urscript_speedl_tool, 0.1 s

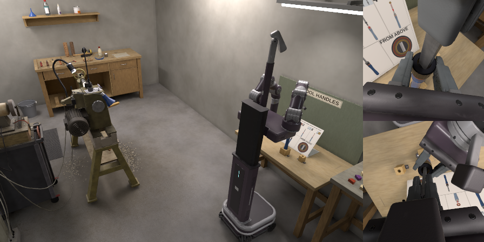R 1021 1156 2035, -10 99 -6, -45 1 89, 10. L 1024 1253 2037, 77 57 -28, -34 1 -94, 38. Base. Camera 1524, 0 49 87, 100 0 0

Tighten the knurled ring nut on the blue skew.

speedl(in_tool([-0.001, 0.003, 0.000, -0.13, -0.01, 1.46]), a=5) # right
rq_move(255) # right
speedl(in_tool([0.006, -0.003, -0.004, -0.02, 0.01, 0.02]), a=5) # left
rq_move(124) # left
set_base([0.000, 0.000, 0.00])
